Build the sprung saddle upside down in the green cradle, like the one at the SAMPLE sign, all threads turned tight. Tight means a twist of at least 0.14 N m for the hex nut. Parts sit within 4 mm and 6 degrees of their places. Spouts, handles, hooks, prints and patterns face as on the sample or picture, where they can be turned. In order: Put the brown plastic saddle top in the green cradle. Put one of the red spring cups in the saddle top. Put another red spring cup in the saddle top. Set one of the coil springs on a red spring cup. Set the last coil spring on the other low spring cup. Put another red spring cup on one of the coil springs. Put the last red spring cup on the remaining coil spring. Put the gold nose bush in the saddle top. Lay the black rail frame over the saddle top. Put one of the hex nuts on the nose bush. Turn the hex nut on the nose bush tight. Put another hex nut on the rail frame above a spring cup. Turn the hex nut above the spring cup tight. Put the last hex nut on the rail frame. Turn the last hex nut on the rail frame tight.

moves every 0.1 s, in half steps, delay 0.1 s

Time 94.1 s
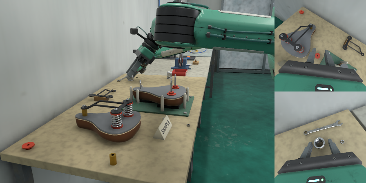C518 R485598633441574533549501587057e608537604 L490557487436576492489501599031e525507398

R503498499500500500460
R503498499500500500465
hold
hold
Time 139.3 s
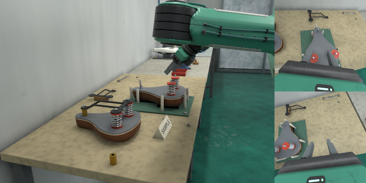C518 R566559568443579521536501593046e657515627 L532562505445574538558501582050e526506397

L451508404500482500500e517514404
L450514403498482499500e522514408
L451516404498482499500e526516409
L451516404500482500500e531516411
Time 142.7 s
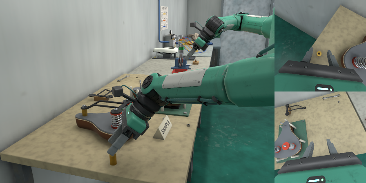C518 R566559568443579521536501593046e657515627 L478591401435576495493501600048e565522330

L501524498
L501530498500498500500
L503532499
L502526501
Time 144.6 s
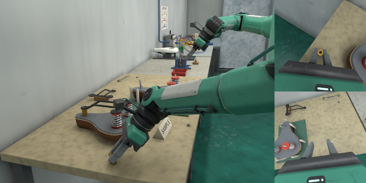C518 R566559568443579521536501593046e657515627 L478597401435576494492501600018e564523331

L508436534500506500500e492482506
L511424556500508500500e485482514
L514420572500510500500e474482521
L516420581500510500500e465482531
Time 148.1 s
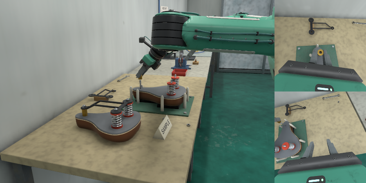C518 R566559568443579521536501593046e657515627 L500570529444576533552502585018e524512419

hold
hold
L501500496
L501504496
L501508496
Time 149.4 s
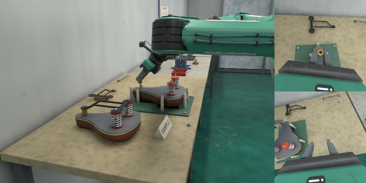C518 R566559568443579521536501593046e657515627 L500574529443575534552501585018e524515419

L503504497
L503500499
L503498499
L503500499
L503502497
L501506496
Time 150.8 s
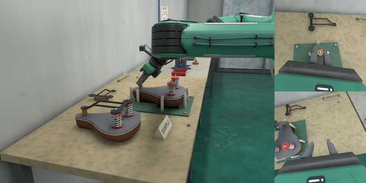C518 R566559568443579521536501593046e657515627 L500580529444576533552502585018e524519419

L503512499e500506506
Le501500504
hold
hold
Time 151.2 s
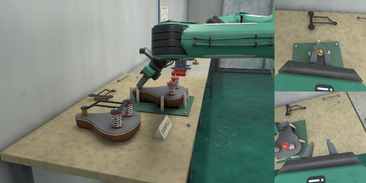C518 R566559568443579521536501593046e657516627 L500582529444576533552502585018e524519420

hold
L501502496500500500511
hold
L501500498
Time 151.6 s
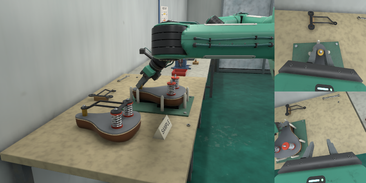C518 R566559568443579521536501593046e657515627 L500582529444576533552502585029e524519420

hold
hold
hold
L501488496
L501476496
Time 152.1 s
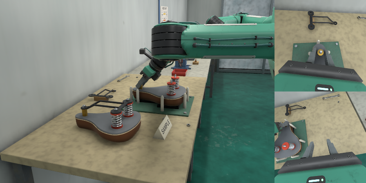C518 R566559568443579521536501593046e657515627 L500582529444576533553502585029e524519420

L501456498
L501440498
L501426498
L501424496e503460497
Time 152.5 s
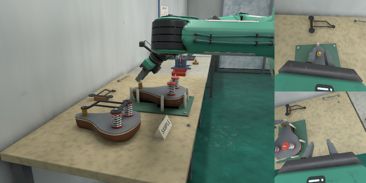C518 R566559568443579521536501593046e657515627 L500570529444576533552502585029e524513418

L501422498e504458495
L503430499e504464499
L503450499e503476497
L501468498e503484499
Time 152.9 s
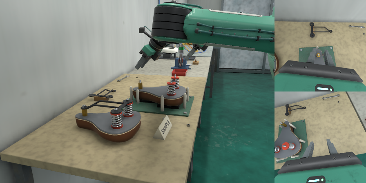C518 R566559568443579521536501593046e657515627 L501557529444576533553502585029e525505418

L499486496
L501494496
hold
hold
B503501500
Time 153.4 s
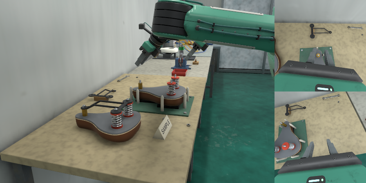C518 R566559568443579521536501593046e657515627 L501555529444576533552502585029e525504417

B512504500
B524509500
B536513500
B544516500
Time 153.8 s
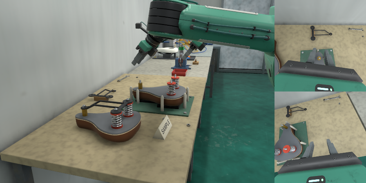C518 R557559568442579521536501593046e647515627 L492555529444576533552502585029e516504418

B550518500
B551519500
B549518500
B544516500
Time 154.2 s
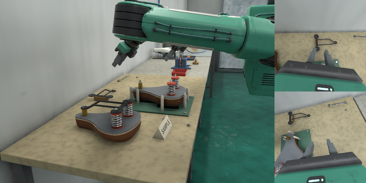C518 R534559569443579521536501593046e625515628 L468555530444576533552502585029e493504418

B536513500
B524509500
B511504500
hold
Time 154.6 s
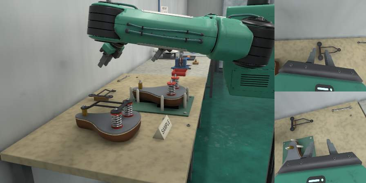C518 R521559569443579521536501593046e614515628 L456556530444576533552502585029e482504419

hold
hold
hold
hold
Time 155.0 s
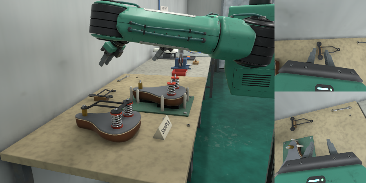C518 R523559570442579521536501593046e614515628 L458555530444576533552502585029e482504419

hold
hold
L502500501500504500540
L501506504500510500540
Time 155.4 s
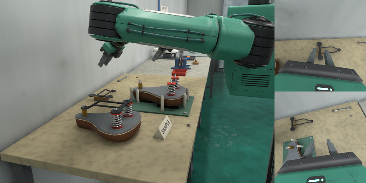C518 R523559570443579521536501593046e614515628 L457555531444576534553502585029e481504419

L498512508500520500540
L498516512502528501521
L499520516502532501500
L498524518502536501500
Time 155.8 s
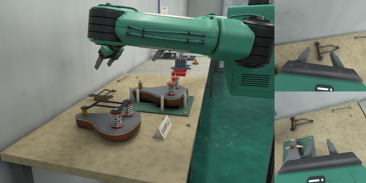C518 R522559570443579521536501593046e614515628 L457559534451576543568502574072e481508417

L498524518502538501500
L498524518502538501500
L500526519500538500500
L503526518501538498500e499518504
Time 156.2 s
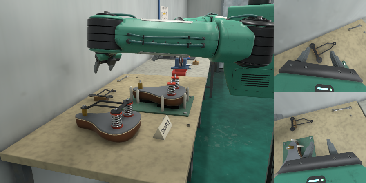C518 R522559570443579521536501593046e614515628 L456565538465576555586502552072e480513415

L501526517503536499500
L499524516502536501500
L501528517502538501500
L501528517502538501500
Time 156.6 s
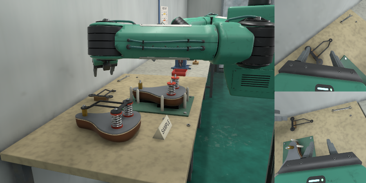C518 R522559570443579521536501593046e614515628 L456571542482576563596501526072e480519416

L499528515502536501500
L499530515501536503500
L499532515499538502500
L501532515500538500500
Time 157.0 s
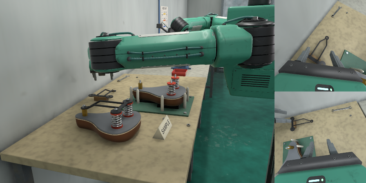C518 R522559570443579521536501593046e614516628 L455578546500576565600501499072e480528420

L502532513502538501500
L503532511502536501500
L501532509502530501500
L502532507502524501500
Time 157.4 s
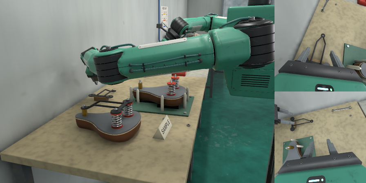C518 R522559570443579521536501593046e614516628 L455584549515575564597500476072e482536426

L503526503499514502500
L500516500499506502500
L501504498
L501500498
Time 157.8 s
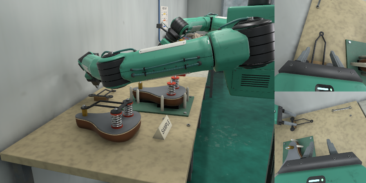C518 R522559570443579521536501593046e614515628 L455589550521576562594501467072e483541431

hold
hold
L501508496
L501518496
L501532498
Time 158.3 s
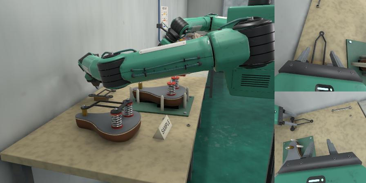C518 R522559570443579521536501593046e614515628 L455590550520576562595501467072e483541431

L501538498
L501530498
L501514498500500500500
L501504496
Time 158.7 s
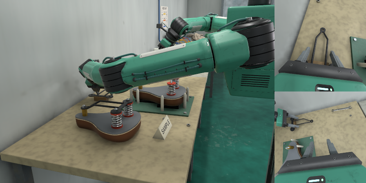C518 R522559570443579521536501593046e614516628 L455597551521576562594501467072e484545432

hold
hold
hold
L503498499500500500460
L503498499500500500460
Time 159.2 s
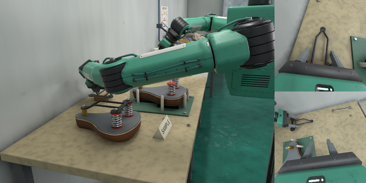C518 R522559570443579521536501593046e614515628 L455598550521576562594501467063e485545432

L501498498500500500460
L501496498500500500490
L501496498500500500490
L501496498500500500490
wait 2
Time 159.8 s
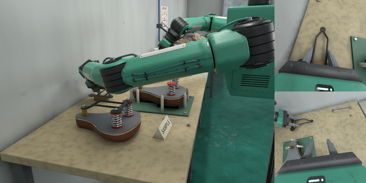C518 R522559570443579521536501593046e614516628 L455598551521576562594501467049e485545432

L503498497
hold
hold
hold
L501488496
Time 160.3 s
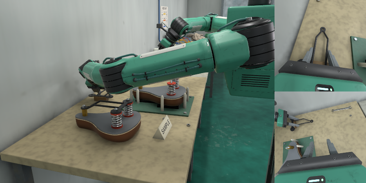C518 R522559570443579521536501593046e614515628 L455598551521576562594501467049e485545432

L504476495500498500500
L513456492502492501500
L526444485502486501500
L539438477500476500500e483450450
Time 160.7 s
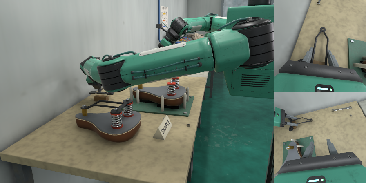C518 R522559570443579521536501593046e614515628 L457592550518576563596501471049e484543429

L553442473500470500500e484434440
L562442472500466500500e487428443
L565444469501464498500
L562444470501464498500
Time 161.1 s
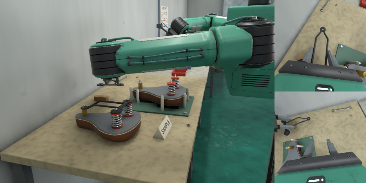C518 R522559570443579521536501593046e614516628 L470579544500575566600502497049e480526415

L562446470501464498500
L564454471501464498500
L564464473499462497500
L562474472499462497500
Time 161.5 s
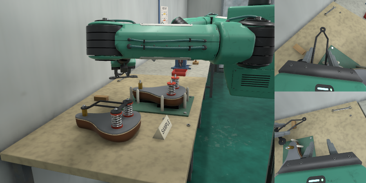C518 R522559570443579521536501593046e614515628 L481571538485575564598502520049e480516411

L562482472500462500500
L560488471500464500500
L562492472501462498500
L561492474501462498500
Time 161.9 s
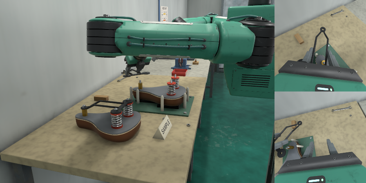C518 R522559570443579521536501593046e614515628 L494567533468575558589502546049e480514413

L561492474500462500500
L561492474500462500500e506492559
L561492474500464500500
L559492473500464500500
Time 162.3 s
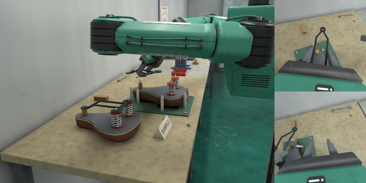C518 R522559570443579521536501593046e614516628 L506566528453574548572501569049e481514422

L559494473498462499500
L559494475498462499500
L561492476500464500500e526482582
L556496476500466500500e526464574
